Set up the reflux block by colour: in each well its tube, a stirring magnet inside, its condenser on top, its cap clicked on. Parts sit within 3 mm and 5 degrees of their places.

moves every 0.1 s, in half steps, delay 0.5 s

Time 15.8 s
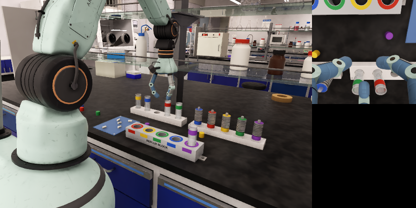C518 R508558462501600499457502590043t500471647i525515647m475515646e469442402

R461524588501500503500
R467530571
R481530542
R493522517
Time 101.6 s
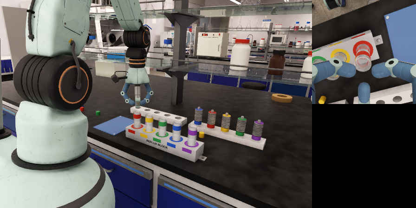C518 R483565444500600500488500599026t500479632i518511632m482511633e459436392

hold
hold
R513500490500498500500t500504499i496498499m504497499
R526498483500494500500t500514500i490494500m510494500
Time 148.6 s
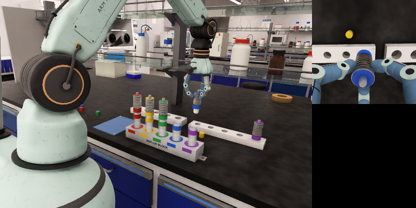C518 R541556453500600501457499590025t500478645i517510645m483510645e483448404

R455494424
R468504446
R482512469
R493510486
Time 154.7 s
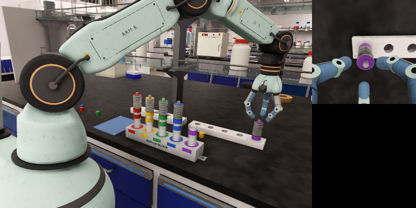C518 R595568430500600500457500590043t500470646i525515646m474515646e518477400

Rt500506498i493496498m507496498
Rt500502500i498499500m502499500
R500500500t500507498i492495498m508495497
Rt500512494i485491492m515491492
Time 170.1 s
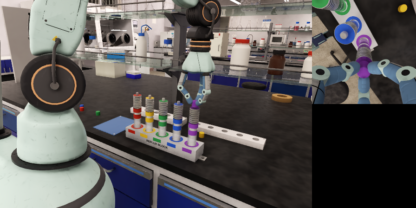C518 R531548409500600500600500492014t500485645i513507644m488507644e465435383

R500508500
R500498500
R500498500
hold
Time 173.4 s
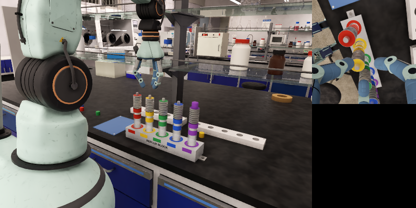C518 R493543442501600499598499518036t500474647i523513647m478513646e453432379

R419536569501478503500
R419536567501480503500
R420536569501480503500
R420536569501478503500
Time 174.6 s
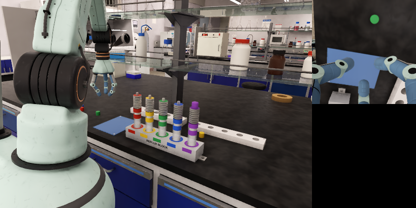C518 R442564485501600499580500559036t500475647i523513647m477513646e449447418

R421542568502484501500
R424544566502486501500
R431542559501488503500
R448538544501488503500
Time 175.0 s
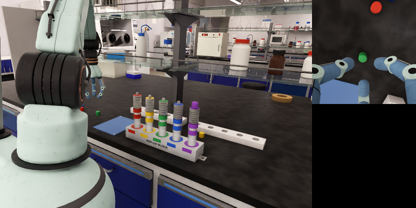C518 R422573502501600499570500572036t500475647i523513647m477513646e441458432

R467530528502490501500
R484516513502494501500
hold
hold
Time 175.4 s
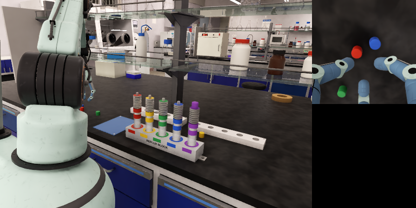C518 R405582517501600499562500579036t500475647i523513647m477513646e430474444

R502500501
hold
R504504500
R508506497
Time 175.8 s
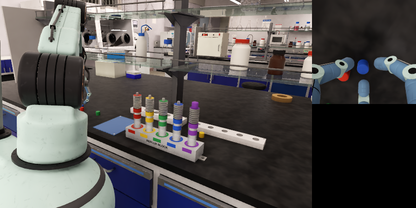C518 R398587522500600500556500583036t500475647i523513647m477513646e425485449

R510506496
R510506496
R505510498
R502512501t500506500i495497500m504498500
R500514500
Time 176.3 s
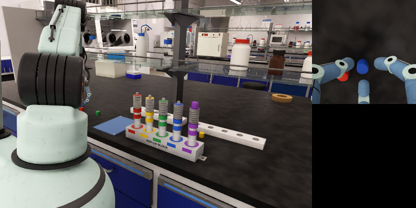C518 R399588522500600500557500582036t500475647i523513647m477513646e425485449

R500514500m504498500
Rt500503499i497499499m502499499
R500502500t500500499i499499500m502499500
Rt500505500i496497500m504498500
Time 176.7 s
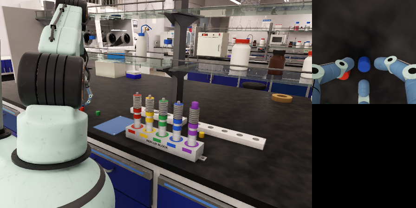C518 R400589521500600500557500582036t500475647i523513647m477513646e426485449

Ri496498500
Ri496498500m504498500
Rt500501499i498499499m501500499
Rt500507496i491494495m508496496
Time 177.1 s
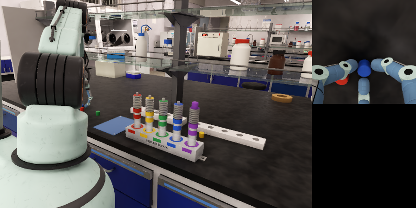C518 R400592521500600500557500582026t500480647i518510647m481511646e426486449

Rt500511494i486491492m513493493
Rt500509495i488492493m510494494
Rt500508496i489492494m509495495
hold
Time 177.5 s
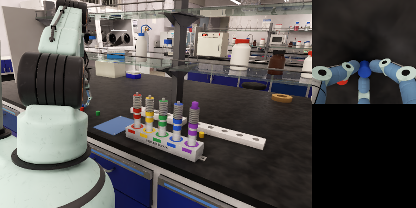C518 R400592521500600500557500582019t500484647i515509647m485509646e426486449

hold
R503482499t500509496i488492493
R506460496
R521438480
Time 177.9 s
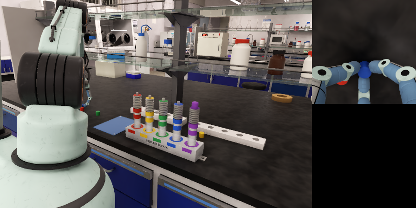C518 R400592521500600500557500582015t500485646i514509646m487508645e426486449

R539426466
R555428453i488491493m510495495
R565436444t500511495i486490492m511494494
R570444440t500512494i484489490m513493493
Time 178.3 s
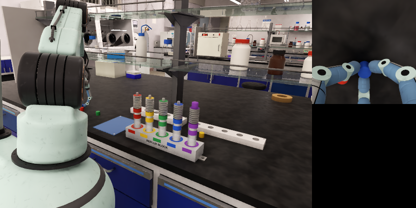C518 R401590521500600500557500582015t500485646i514508646m487508645e426485449

R572450438t500513494m514492493
R575456435
R576460434m513493493
R578462434t500512494
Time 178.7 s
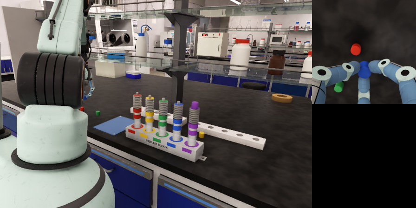C518 R408576514500600500557500582015t500485646i514508646m487508645e432470441

R578466434t500511494i485490491m512493493
R579468432
R579468432t500511495i486490492m511494494
R580470435
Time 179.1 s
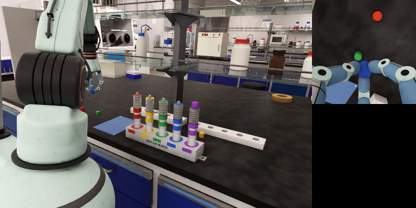C518 R424564501499600501557500583015t500485646i514508646m487508645e442455428

R580474435i486490491
R578474434
R579474432
R581474431
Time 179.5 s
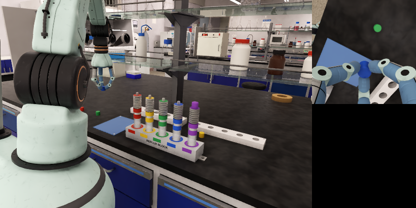C518 R439557487499600500556500583015t500485646i514508646m487508645e450444413

R580476435t500510495i487491493m510494495
R581478433499500497500
R581478433i487491492
R581478433
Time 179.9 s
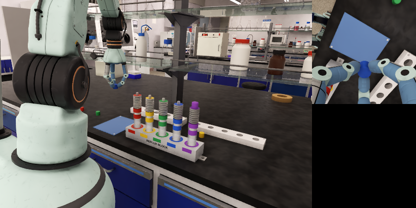C518 R459550471499600500557500582015t500485646i514508646m487508645e454438398

R581480433m509494495
R583482432
R583484432
R583488432
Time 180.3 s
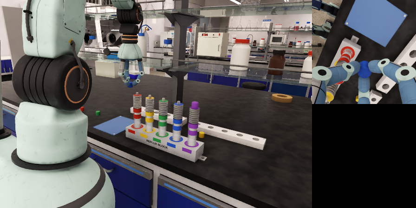C518 R477545455499600500556500583015t500485646i514508646m487508645e455434385

R583494432
R582504436
R577514438
R553524459499500497500
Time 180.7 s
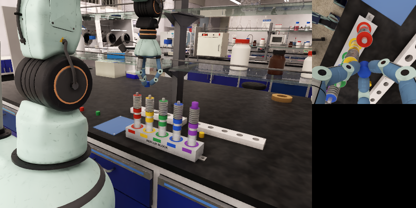C518 R494540440499600500557500582015t500485646i514508646m487507645e452432378

R530528480
R512520492t500509496i490492494m508496496
Rt500507496i492493495m505497497
hold
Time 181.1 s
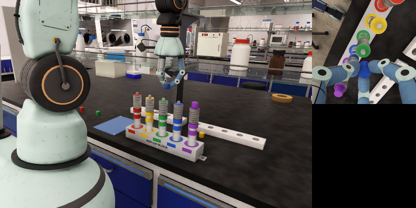C518 R512539424499600500557500582015t500485646i514508646m487507645e453432378

hold
R501508498t500508497i490493495m507496497
R502514494t500509496i489492494m508495496
R501514496t500510495i488492493m509495495
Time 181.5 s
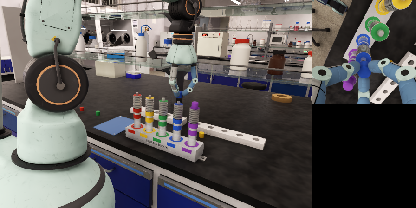C518 R519544418500600500556500583015t500485646i514508646m487507645e457433380

R500510500t500510495
R500510500m508495496
R500510500t500509496i489492493
R500508500t500510495i488491493
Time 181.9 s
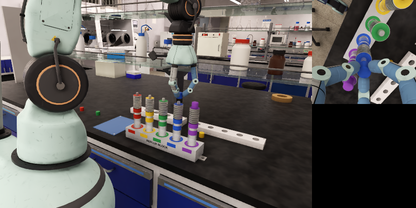C518 R519544418500600500556500583016t500485646i514508646m487508645e457433381

Rt500512494i487490492m512494494
Rt500514493i485489491m514493492
Ri483488490m516492491
Rt500515492
